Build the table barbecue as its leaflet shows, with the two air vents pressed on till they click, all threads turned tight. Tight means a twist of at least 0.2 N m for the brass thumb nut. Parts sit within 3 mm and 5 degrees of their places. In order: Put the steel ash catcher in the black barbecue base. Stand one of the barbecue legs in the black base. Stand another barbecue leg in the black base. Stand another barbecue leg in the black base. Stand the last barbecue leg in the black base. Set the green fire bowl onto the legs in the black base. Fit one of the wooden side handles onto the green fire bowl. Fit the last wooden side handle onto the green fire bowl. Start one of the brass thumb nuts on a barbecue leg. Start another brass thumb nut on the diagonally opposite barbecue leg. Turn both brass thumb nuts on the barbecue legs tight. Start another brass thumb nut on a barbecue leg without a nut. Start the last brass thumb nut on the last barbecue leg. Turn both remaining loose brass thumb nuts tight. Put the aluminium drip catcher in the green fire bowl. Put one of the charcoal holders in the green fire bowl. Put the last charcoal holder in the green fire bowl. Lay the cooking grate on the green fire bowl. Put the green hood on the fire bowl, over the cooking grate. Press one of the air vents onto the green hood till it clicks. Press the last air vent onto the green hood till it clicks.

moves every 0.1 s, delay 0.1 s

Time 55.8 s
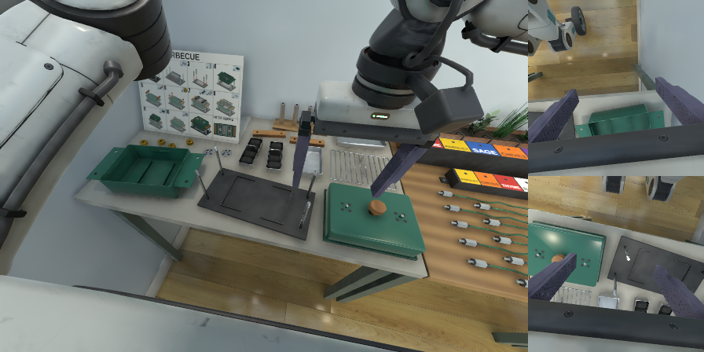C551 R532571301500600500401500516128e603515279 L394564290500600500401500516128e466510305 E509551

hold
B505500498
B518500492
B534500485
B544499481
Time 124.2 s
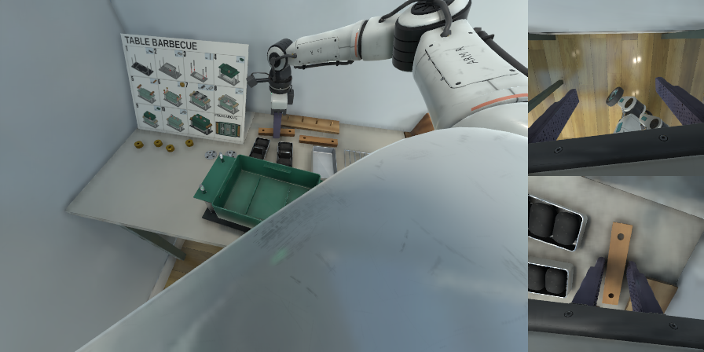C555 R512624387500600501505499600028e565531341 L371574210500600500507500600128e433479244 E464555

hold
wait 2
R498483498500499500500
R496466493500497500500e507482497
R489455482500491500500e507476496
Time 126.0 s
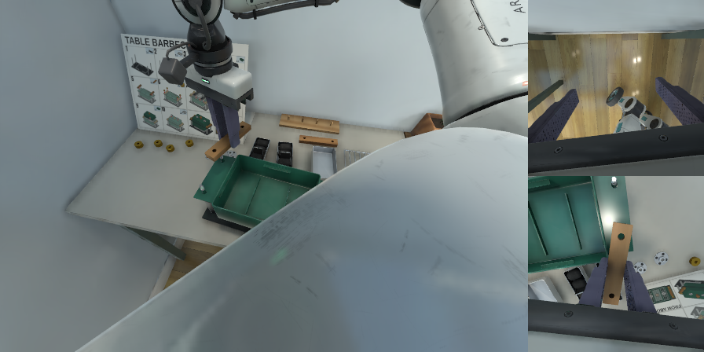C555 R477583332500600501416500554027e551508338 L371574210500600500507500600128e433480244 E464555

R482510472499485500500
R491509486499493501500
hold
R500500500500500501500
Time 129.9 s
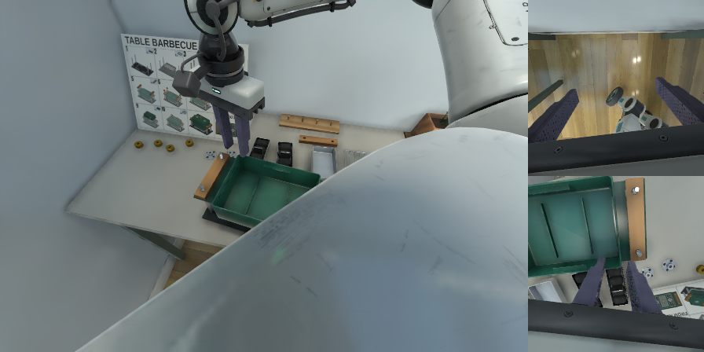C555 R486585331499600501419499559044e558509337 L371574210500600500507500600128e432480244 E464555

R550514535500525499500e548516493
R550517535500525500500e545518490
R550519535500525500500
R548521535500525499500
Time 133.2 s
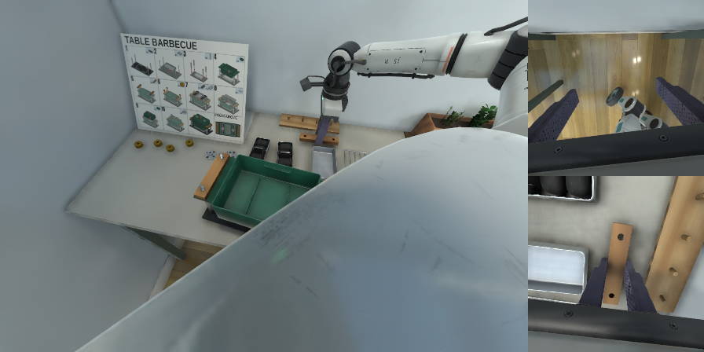C555 R549619375500600500517500599027e600532325 L371574210500600500507500600128e433479243 E464555

R501447500
R500443500
R500445500
R500454501e497488501
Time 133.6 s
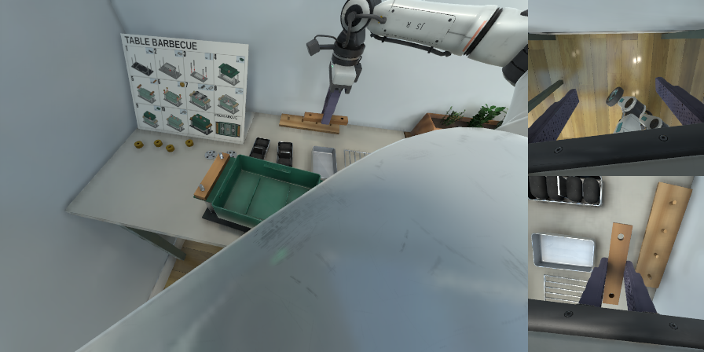C555 R549596376500600500517500599027e603530323 L371574210500600500507500600128e433479244 E464555

R500466501
R500482500
R500495500
hold
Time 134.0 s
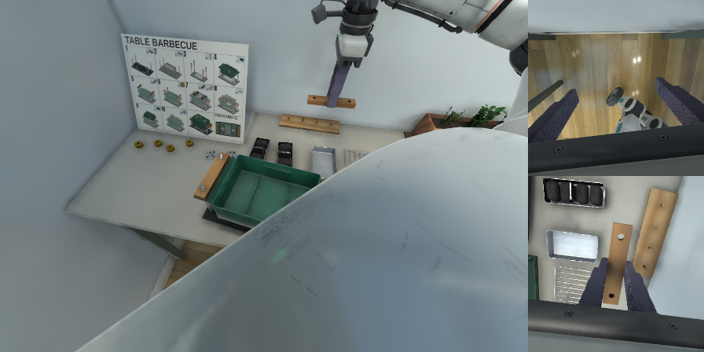C555 R549584376500600500517500599027e602526323 L371574210500600500507500600128e433480244 E464555

R500500500
R500498500
R500488500
R500477500
R500468500
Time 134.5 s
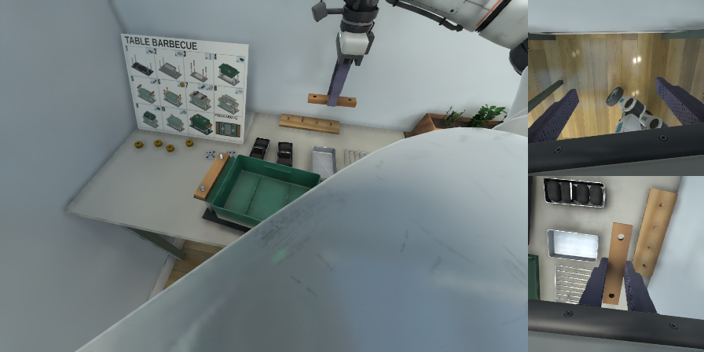C555 R549582376500600500517500599027e602526323 L371574210500600500507500600128e433479244 E464555

R500464500
R500467500
R500475500
R500486500
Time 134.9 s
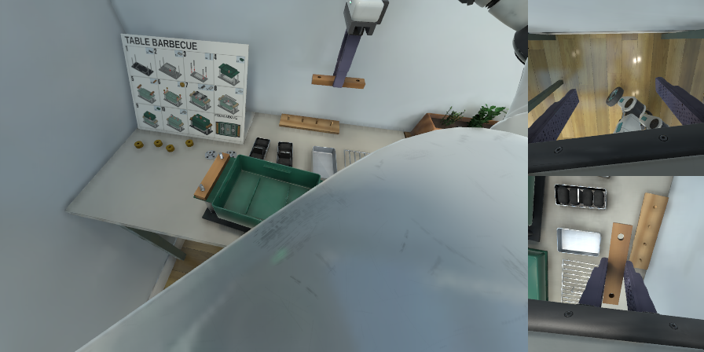C555 R549567376500600500517500599027e600522324 L371574210500600500507500600128e433480244 E464555

hold
hold
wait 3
R500501500
hold
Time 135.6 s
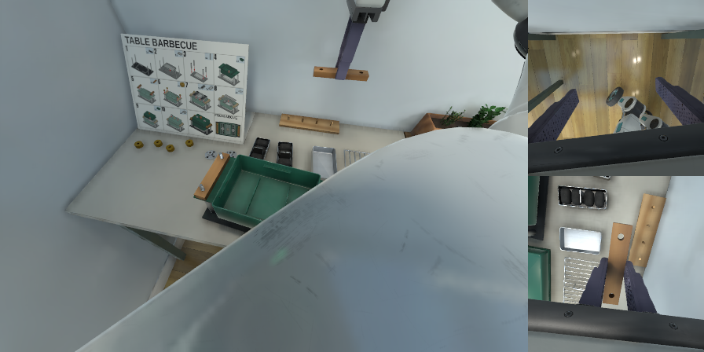C555 R549564376500600500517500599027e599521325 L371574210500600500507500600128e433480244 E464555

hold
hold
B500500497
B500500490
B499500479
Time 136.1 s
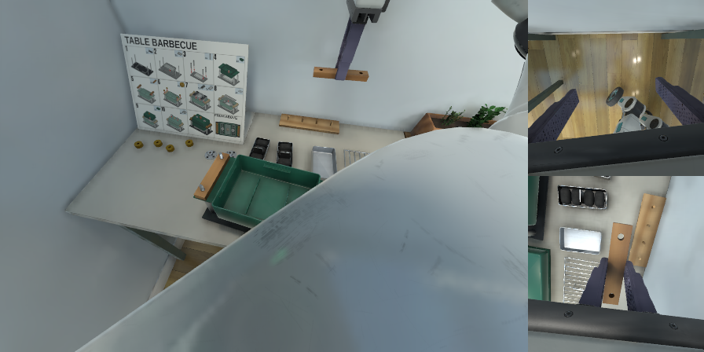C555 R549564376500600500517500599027e599521325 L371574210500600500507500600128e433480244 E464555

R501500500 B499500468
L500500501 B499500458
R501500500 L500500501 B498500449
L500500501 B498500441
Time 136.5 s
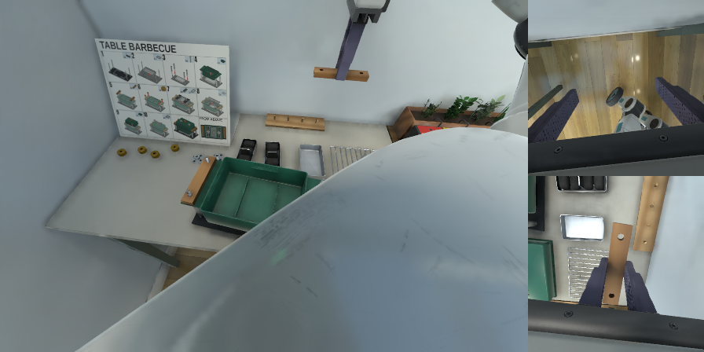C555 R549564376500600500517500599027e599521325 L371574210500600500507500600128e433480244 E464555

B498500434
R501500500 B498500429
L500500501 B498500425
B497500422
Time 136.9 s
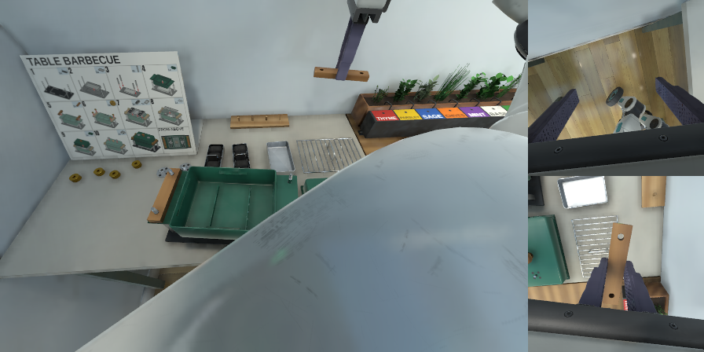C555 R550564376500600500517500599027e599521325 L371574211500600500507500600128e433480244 E464555

B497500422
B498501423
B498501426
B498500429
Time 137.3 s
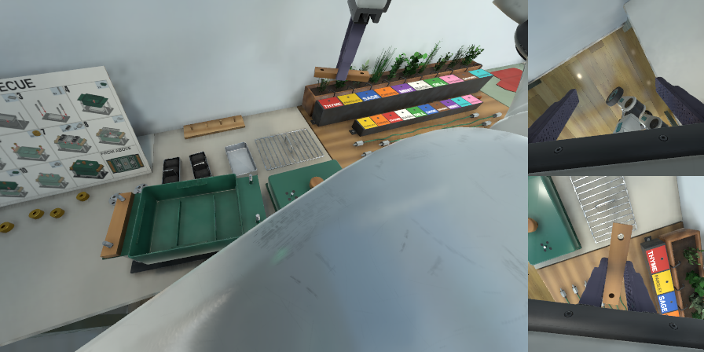C555 R550564376500600500517500599027e599521325 L371574211500600500507500600128e432480244 E464555

B498500435
B498500442
L500500499 B498500450
R499499500 B499500459
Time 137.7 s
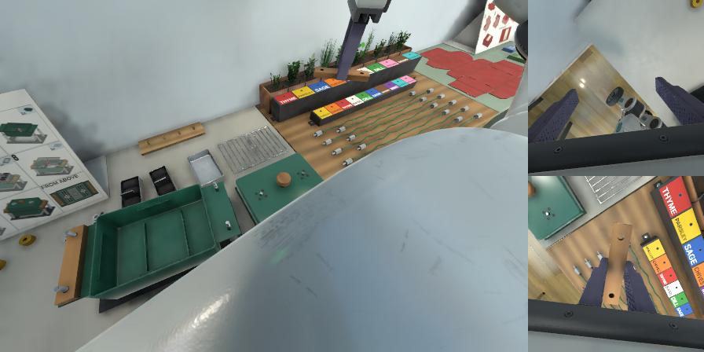C555 R550564376500600500517500599027e599521324 L371574211500600500507500600128e433480244 E464555

B499500470
B499500481
R499500500 L499500499 B500500491
R498500500 L500500498
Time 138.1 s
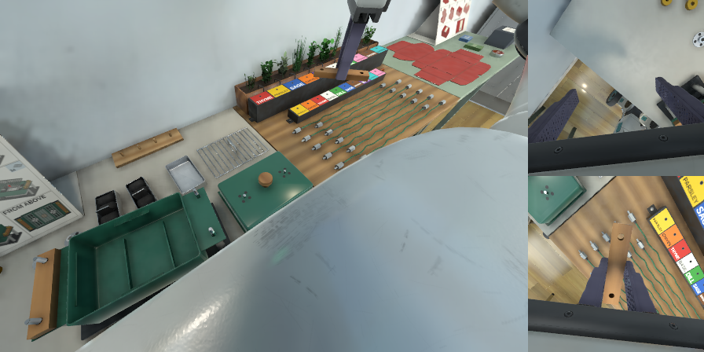C555 R549564376500600500517500599027e599521325 L371574211500600500507500600128e433480244 E464555

hold
hold
L500500500
hold
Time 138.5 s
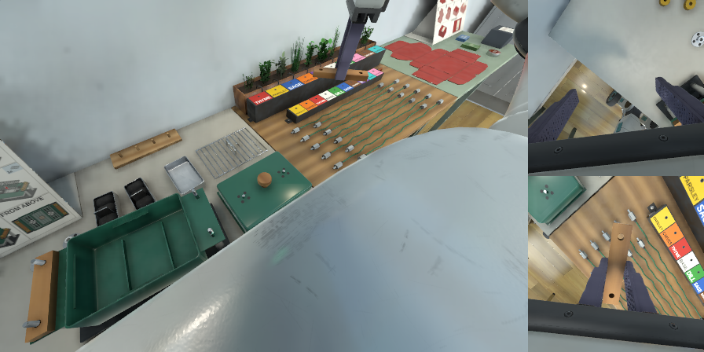C555 R549564376500600500517500599027e599521325 L371574210500600500507500600128e433479244 E464555

hold
E506500
E527500
E558500
E589500
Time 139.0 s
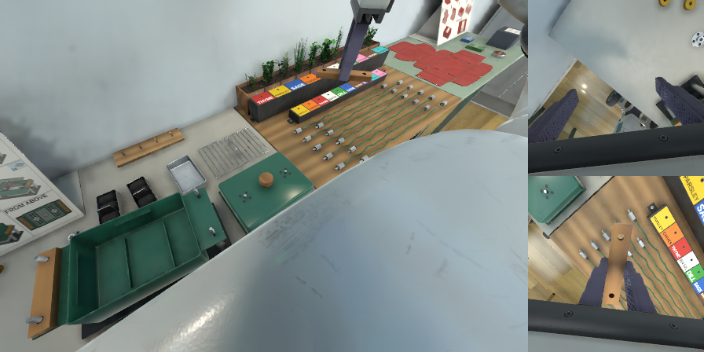C555 R554564374500600500520500598027e602521322 L371574214500600500510500599128e433480246 E466555

E607500
E607500
E587500
E553500
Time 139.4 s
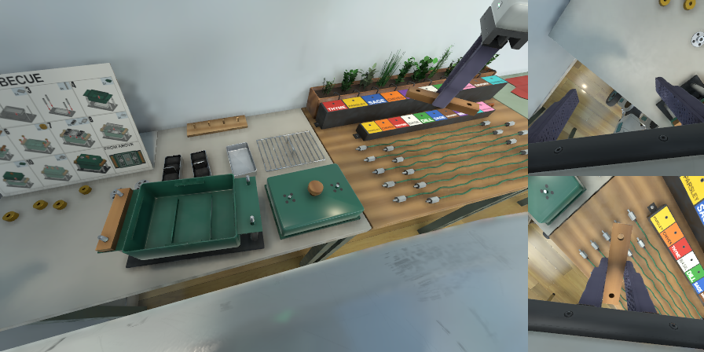C555 R606564341500600500558500582027e629521274 L374574268500600500549500587128e444480272 E489555

hold
hold
hold
hold
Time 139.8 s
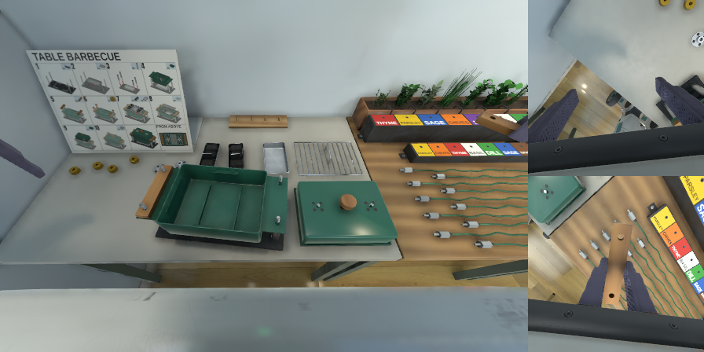C555 R623564320500600500571500570027e634521250 L382574290500600500564500577128e452480281 E500555

hold
hold
R485502497500503500500
R468504495500507500500
R454506493500510500500
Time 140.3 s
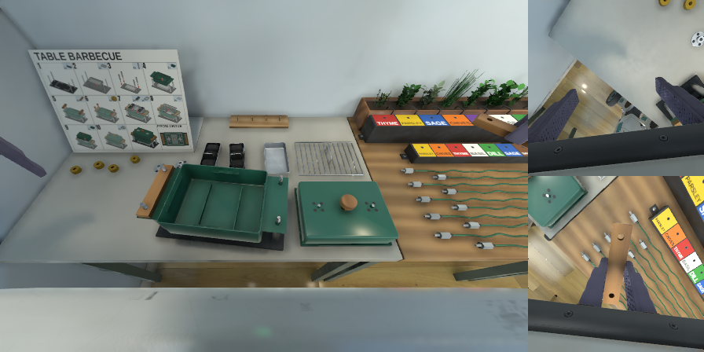C555 R619565319500600500574500567027e634521249 L382574290500600500564500577128e452480281 E500555

R446508491500512501500
R442509490500512501500
R442508491499513501500e494490513
R442508491499513501500e491486517
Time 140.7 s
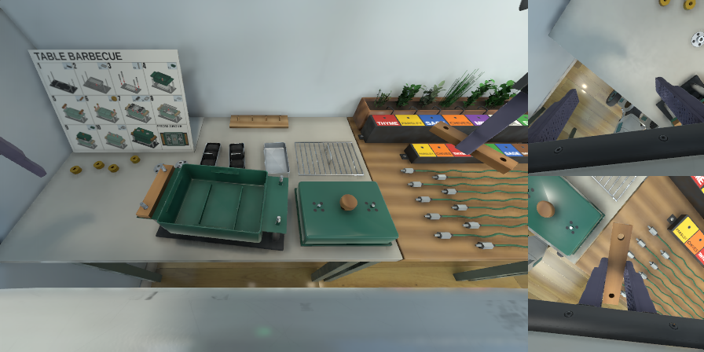C555 R596568315501600500585499553027e633520252 L382574290500600500564500577128e452480281 E500555

R441508491500513501500e489486520
R441509490500513501500e486487524
R441509490500512501500e482484527
R441509491500512501500e477483530
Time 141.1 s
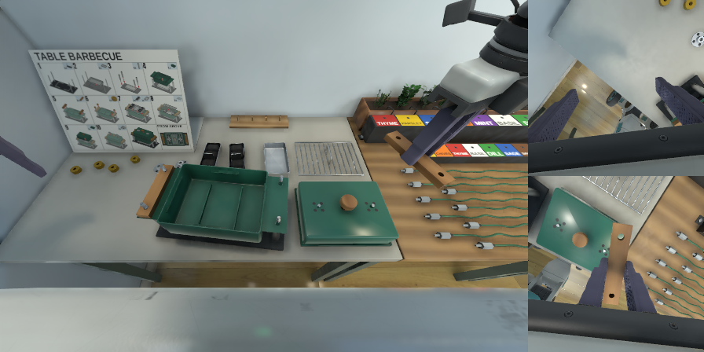C555 R571572311501600500593499536027e628514261 L382574290500600500564500577128e452480281 E500555

R441509491500513501500e473483532
R441510491500513501500e468483533
R441510491500513501500e463483533
R442510491500513501500e459485532
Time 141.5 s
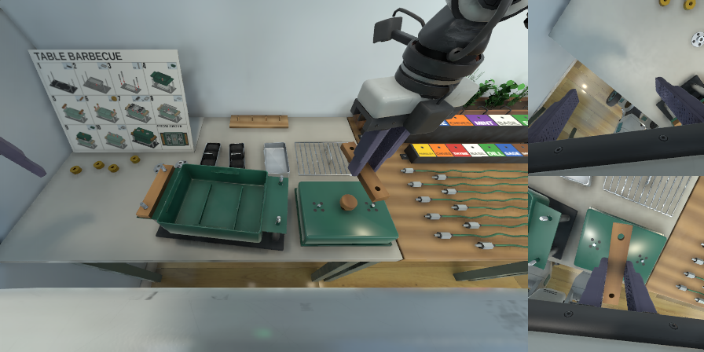C555 R545576307501600500599499517027e616506275 L382574290500600500564500577128e452479281 E500555

R442511491500512501500e455487530
R442512492500512501500e451489528
R444512492500512501500e450492524
R454512493500510501500e458496518
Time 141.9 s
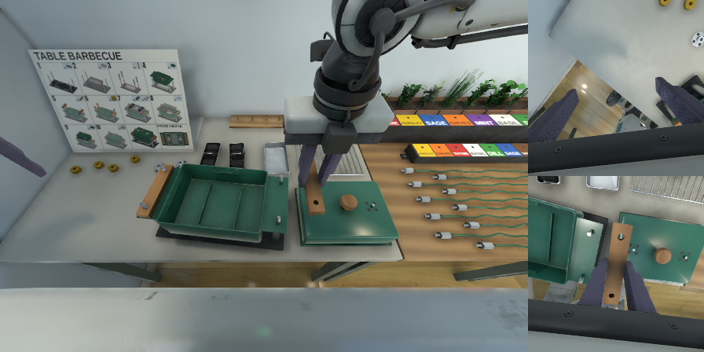C555 R521581302501600500600499499027e595500288 L382574290500600500564500577128e452480281 E500555

R466511496501507501500
R481507499501504502500
hold
hold
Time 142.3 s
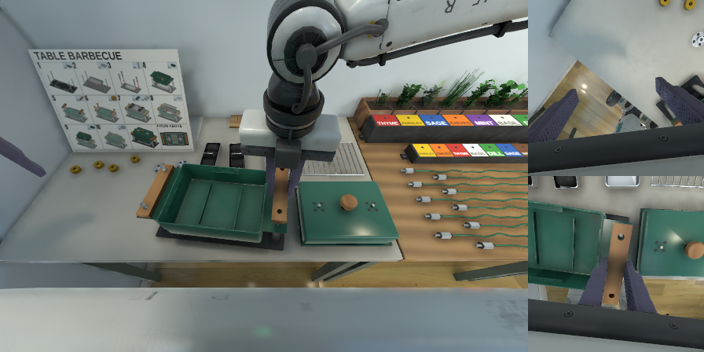C555 R508585301500600500599500489027e581499294 L382574290500600500564500577128e452479281 E500555

hold
hold
hold
R501504500499500499500
R501509499
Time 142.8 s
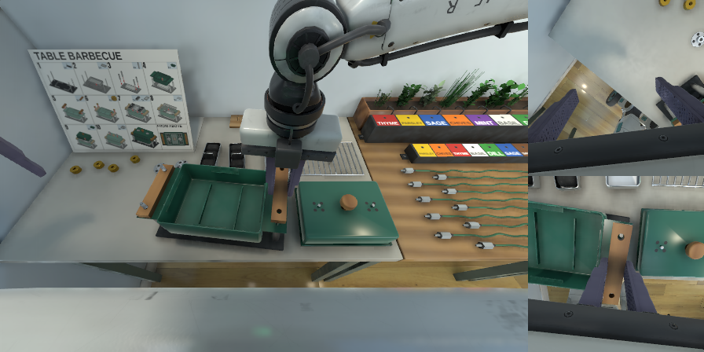C555 R508585301500600500599500489027e581499294 L382574290500600500564500577128e452479281 E500555

R500511499
R500511500
R500511500
R500510500
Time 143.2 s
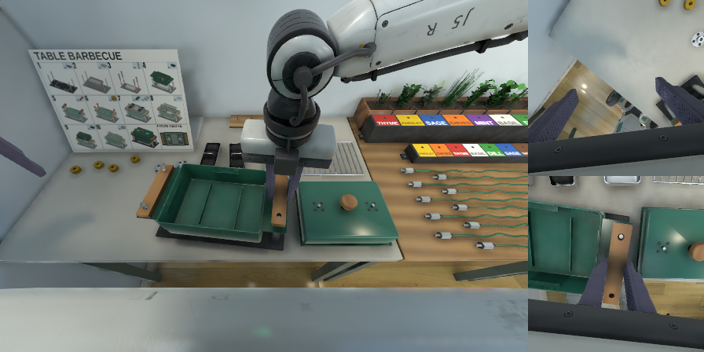C555 R509590301500600499599500489027e580501295 L382574290500600500564500577128e452479281 E500555

R500506500
hold
hold
R501500500
R501501500
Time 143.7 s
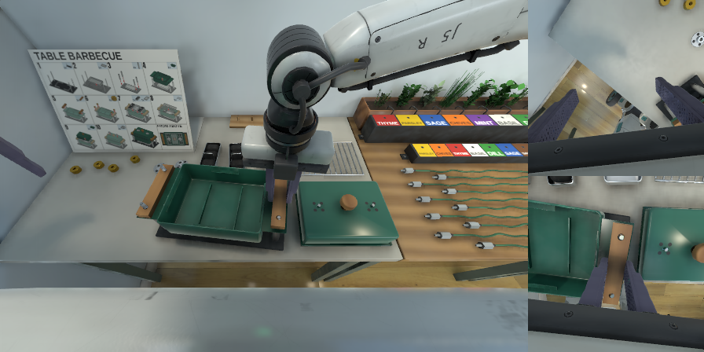C555 R509592300500600499599500489027e580502296 L382574290500600500564500577128e452479281 E500555

R501505500
R500509500
R500509500
R500507500
